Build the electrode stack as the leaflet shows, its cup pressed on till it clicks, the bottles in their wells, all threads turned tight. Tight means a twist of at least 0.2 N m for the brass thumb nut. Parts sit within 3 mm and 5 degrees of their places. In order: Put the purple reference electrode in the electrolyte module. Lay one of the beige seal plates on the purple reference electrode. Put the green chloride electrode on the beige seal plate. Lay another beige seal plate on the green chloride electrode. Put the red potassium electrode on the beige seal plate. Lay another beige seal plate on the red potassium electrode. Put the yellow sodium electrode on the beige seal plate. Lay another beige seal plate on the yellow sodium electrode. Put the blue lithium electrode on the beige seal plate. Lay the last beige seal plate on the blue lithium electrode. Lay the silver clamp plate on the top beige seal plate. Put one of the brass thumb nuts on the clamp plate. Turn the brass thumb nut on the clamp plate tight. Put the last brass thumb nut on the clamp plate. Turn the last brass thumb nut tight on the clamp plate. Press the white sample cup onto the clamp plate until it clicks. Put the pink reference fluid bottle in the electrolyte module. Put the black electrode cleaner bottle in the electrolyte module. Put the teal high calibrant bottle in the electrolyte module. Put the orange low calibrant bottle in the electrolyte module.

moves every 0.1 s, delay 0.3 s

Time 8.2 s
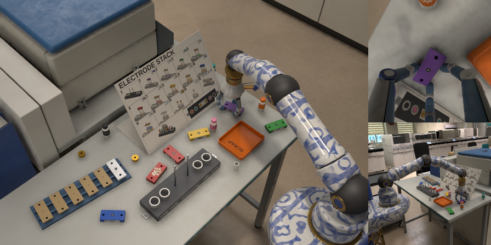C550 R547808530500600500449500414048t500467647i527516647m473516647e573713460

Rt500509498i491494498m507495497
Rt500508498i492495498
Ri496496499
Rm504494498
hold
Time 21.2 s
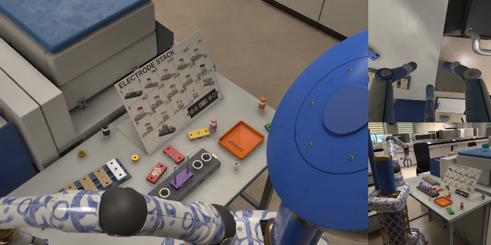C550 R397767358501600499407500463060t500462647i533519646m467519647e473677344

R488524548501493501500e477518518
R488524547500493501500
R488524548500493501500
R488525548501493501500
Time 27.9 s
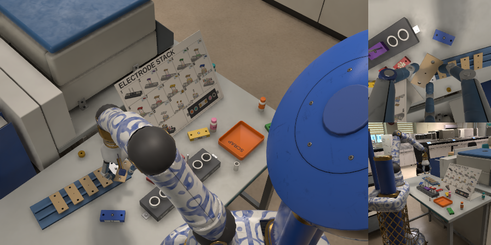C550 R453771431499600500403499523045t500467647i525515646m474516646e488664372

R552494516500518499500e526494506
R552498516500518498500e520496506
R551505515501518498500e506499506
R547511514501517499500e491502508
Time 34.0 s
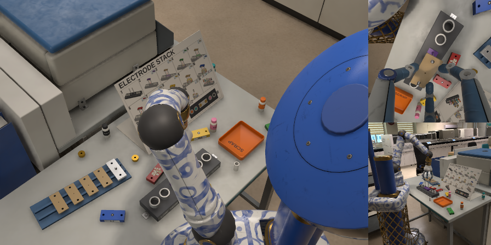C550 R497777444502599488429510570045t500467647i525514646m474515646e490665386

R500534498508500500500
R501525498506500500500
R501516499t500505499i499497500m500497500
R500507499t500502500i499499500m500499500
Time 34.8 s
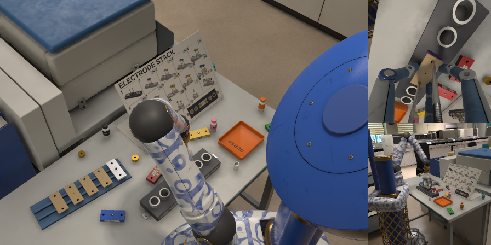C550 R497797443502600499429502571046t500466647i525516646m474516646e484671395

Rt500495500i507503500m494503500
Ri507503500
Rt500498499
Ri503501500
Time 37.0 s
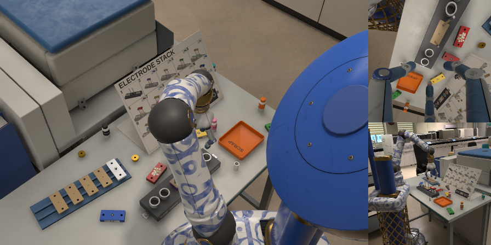C550 R515766461501600499435501576065t500460646i535520646m465520646e495665392

R546518527501505500500e511523542
R545517527501505499500e516524540
R545516528502506499500e521525537
R545515529502506500500e524526536
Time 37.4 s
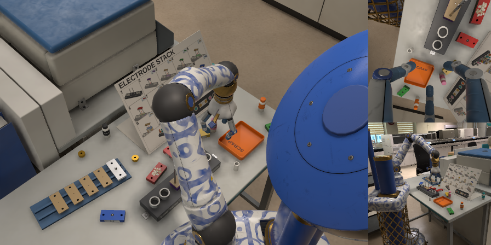C550 R534772474500600499442501581065t500460646i535520646m465520646e496674411

R545515529502505500500
R545516529501505500500
R545516529501506499500
R544516530502506499500
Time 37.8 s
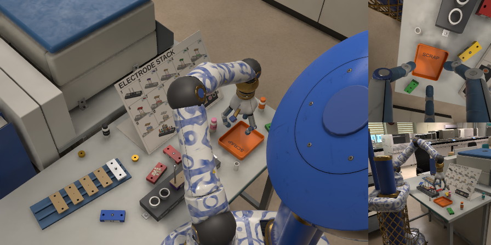C550 R553779485500600499448501585065t500460646i535520646m465520646e505685428

R543517530502506500500
R543518530502506500500
R541519528501505499500
R531518521501503499500
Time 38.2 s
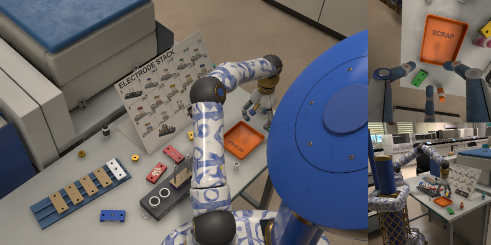C550 R572786497500600499455501589065t500460646i535520646m465520646e520699441

R519516514
R508509508
hold
R500499501
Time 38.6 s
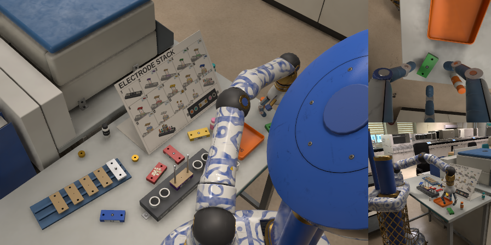C550 R588794508499600498461501592065t500460646i535520646m465520646e538716447

hold
hold
hold
R499509502
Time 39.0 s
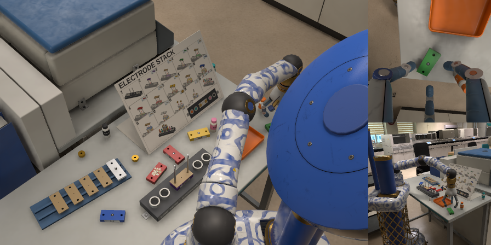C550 R590796510500600500461500592065t500460646i535520646m465520646e541719447

R498519504
R498524504
R498523502
R499519500e497512503
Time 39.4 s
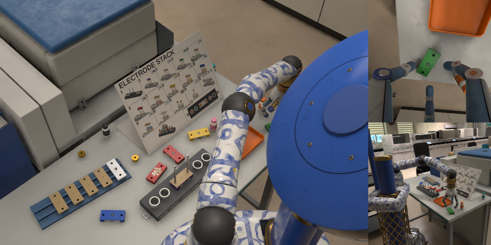C550 R590799510500600500461500592065t500460646i535520646m465520646e541720448

R500514500
hold
R500502500
hold
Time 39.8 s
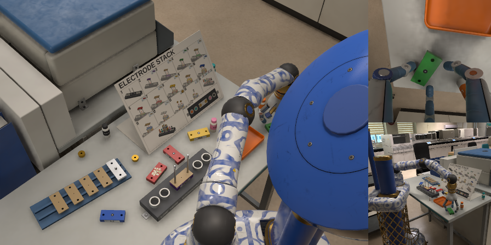C550 R589807511500600500461500592065t500460646i535520646m465520646e541725449

Rt500502500i498499500m502499500
Rt500505500i496498500m504498500
hold
Rt500504500i496498500m504498500
Rt500504500i496498500m504498500
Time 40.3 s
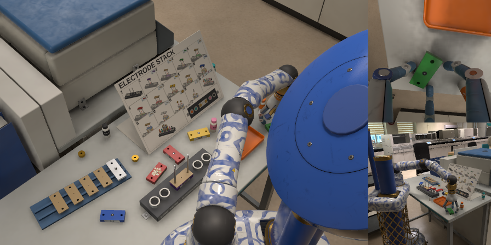C550 R589809511500600500461500592064t500460646i535520646m465520646e541727449

Rt500504500i496497500m504498500
Rt500504500i496497500m503498500
Rt500499500i496497500m503497500
Rt500499500i501500500m504497500
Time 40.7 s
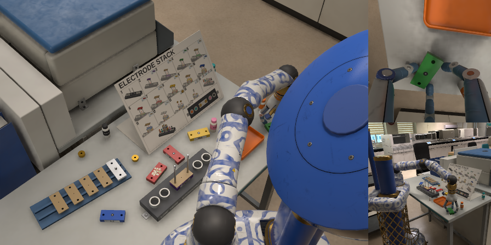C550 R589809511500600500461500592053t500466646i530518646m470518646e541727449

hold
Rm504497500
Rm504497500
Rt500502499i498499499m501499499
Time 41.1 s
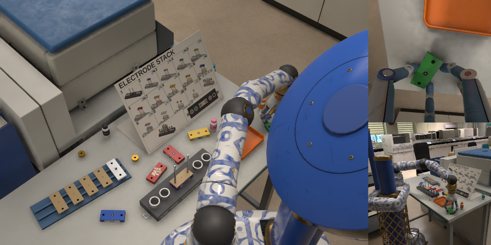C550 R589809511500600500461500592049t500465647i528516647m474516647e541727449

Rt500506499i493496499m505497498
Rt500507498i492496498m506496497
Rm506495498
Rt500507499i497497499m505494498
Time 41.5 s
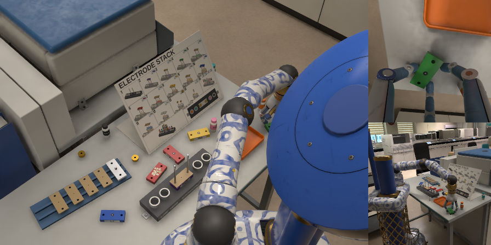C550 R589809511500600500461500592048t500466647i528516646m475515647e541727449

Ri499496499
hold
R500497500
R498487499t500506498m503494499
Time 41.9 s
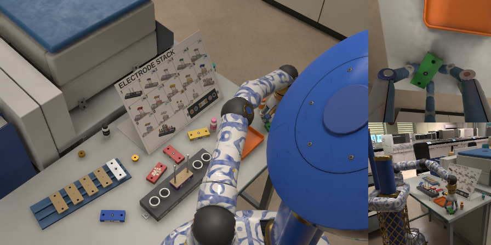C550 R589809511500600500461500592042t500467647i523515646m478515646e541727449

R495474496i496497499m504496498
R484466489500498500500
R473464481500496500500
R464466475500495500500
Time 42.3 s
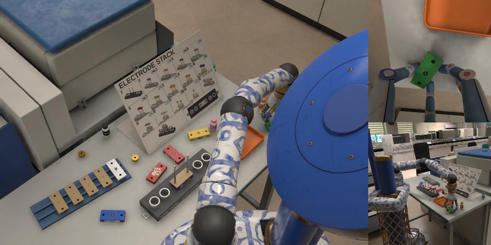C550 R589805511500600500461500592042t500466647i524515646m478514646e540725449

R461469472499495500500
R459472471499495500500
R459474470499494500500e462462475
R458474470499494500500e464466473
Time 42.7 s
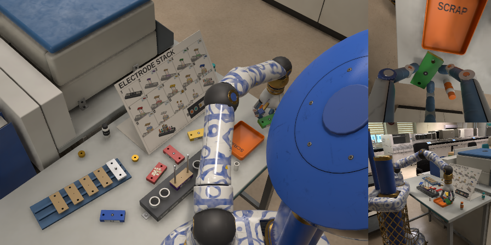C550 R578791503500600501456499590041t500467647i523515646m479515645e528708445

R459475470498495500500
R459476470498495500500i499496499m503494499
R458476471498495500500
R457476471499494501500
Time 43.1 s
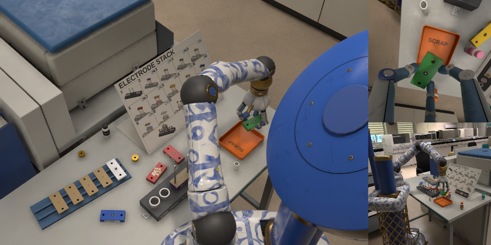C550 R561780491500600502449499586041t500467647i522515645m479515645e512690435

R458478470499494501500
R458480469499495500500
R456483469498495500500e488479455
R455486468498494500500e492481455
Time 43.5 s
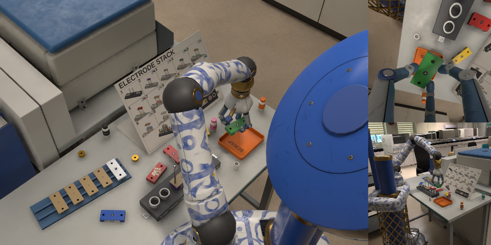C550 R543770478500600502443499582041t500466647i523514645m479514646e501677418

R455489468499494500500e499482455
R455493468499495500500
R455498467499495500500
R456504468499495500500
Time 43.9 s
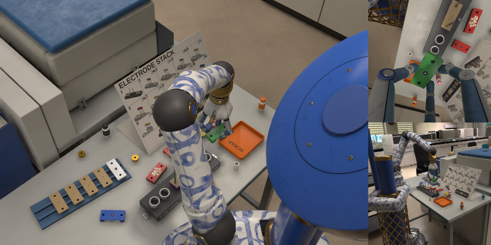C550 R525764465500600501437499577041t500466647i523514645m479514646e497667399

R459509470499495500500
R469512478
R480513486499498501500
R491509493
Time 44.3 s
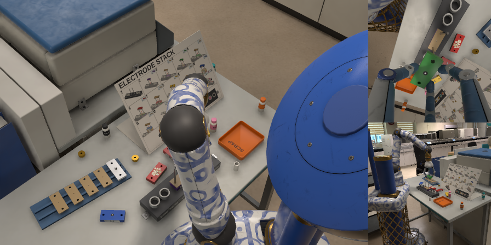C550 R507764451501600501431500573041t500466647i523514645m479514646e502661382

hold
hold
Rm502494498
hold
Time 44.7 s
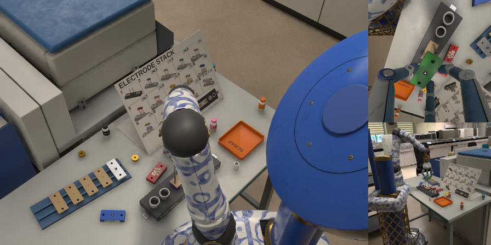C550 R500769446500600500429500571041t500466647i523514645m479514646e503660379

R498500499
R497500497499500499500
R496500497
R496500497499500499500
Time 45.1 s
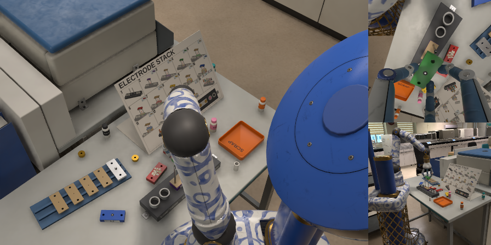C550 R500769446500600500429500571041t500466647i523514645m479514646e503660379

R496502497
R497503497499500500500
R498503498499500500500
R499503499
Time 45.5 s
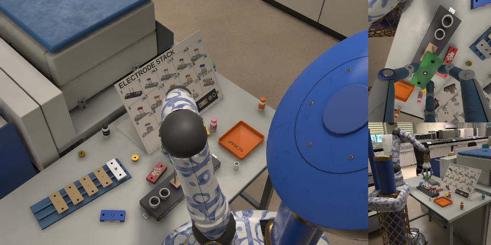C550 R498769445501600499429502571041t500466647i523514645m479514646e502660378

R500503500
R500502500
R500501500
hold
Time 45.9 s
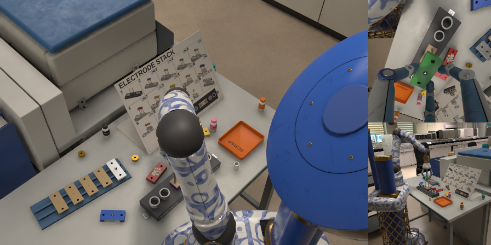C550 R497770444501600498429502571041t500466647i523514645m479514646e500661379

hold
R500506500
R500514500
R500527500
R500537500i500497499m502494498
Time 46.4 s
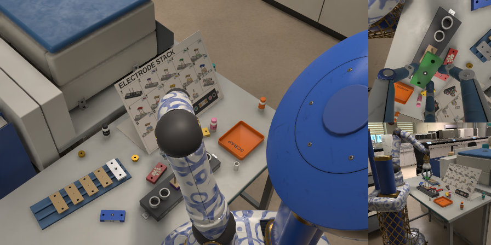C550 R497771444501600498429502571041t500466647i523514645m479514646e500661379

R501542500e472517526
R501541500
R501531500i497498499m504497498
R500519500t500505499i498498500m503497499
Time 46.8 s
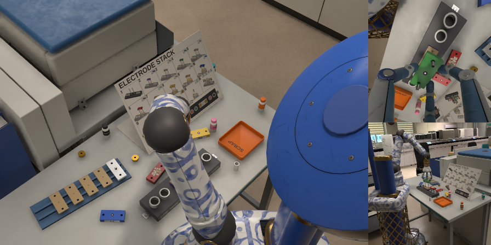C550 R497781444502600498429503571041t500466647i523514645m479514646e492665385

R500509499t500502500i499499500m501499500
Rt500499500i501500500m499500500
Rt500499500i502500500m498500500
R500499500t500498500i502501500m498500500
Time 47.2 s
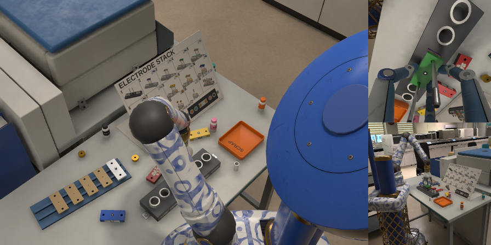C550 R498795444502600498429503571041t500466647i523514645m479514645e484670394

Rt500498500i503501500m497500500
Rt500496500i504502500m496501500
Rt500498500i503501500m496501500
Rt500501500m498501500
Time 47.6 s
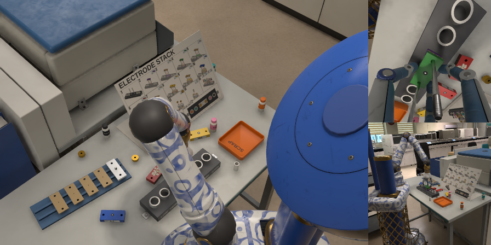C550 R498796444501600498429502571045t500464647i524515645m478515646e485671395

Ri503501500m496502500
Ri503501501m495502501
Ri503502501
Ri503501501
